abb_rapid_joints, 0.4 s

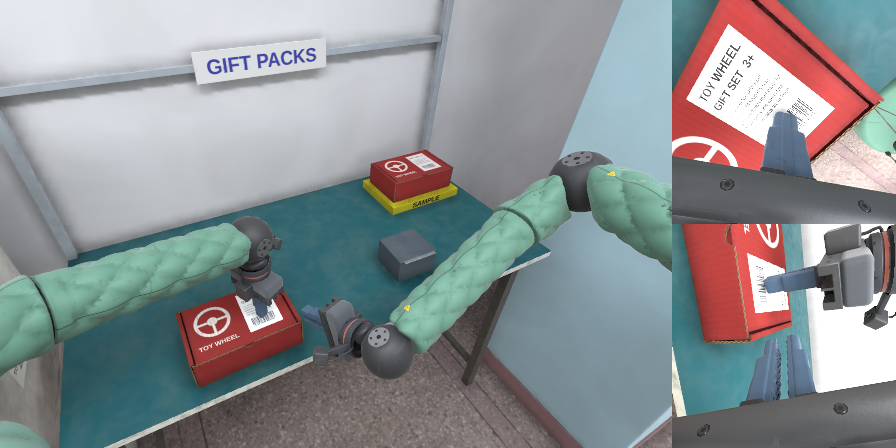R joints 82 16 -115 120 -5 -76 15, 655 185 139, 83 43 -34, 30 16 94, 8. L joints 87 52 -105 108 82 -73 2, 735 275 93, 1 0 -100, -82 -57 0, 0. Torso joints 733. Base. Camera 148 303 773, 75 -26 -61, -32 -95 1
T_ROB_R: MoveAbsJ [81.8,16.2,-115.0,120.0,-5.3,-76.3,15.2], vmax, fine, tool0;
T_ROB_R: g_MoveTo 8.0;
T_ROB_L: MoveAbsJ [87.1,52.5,-105.3,107.6,81.8,-73.4,1.7], vmax, fine, tool0;
T_ROB_L: g_MoveTo 0.0;
Set_torso [732.6];
Set_base [0.0,0.0,0.0];

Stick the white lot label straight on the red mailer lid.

T_ROB_R: MoveAbsJ [82.1,16.1,-115.4,119.9,-5.2,-76.3,15.6], vmax, fine, tool0;
T_ROB_R: g_MoveTo 9.0;
T_ROB_L: MoveAbsJ [86.9,52.8,-106.5,109.0,80.9,-72.5,3.1], vmax, fine, tool0;
Set_base [0.0,-0.1,0.0];
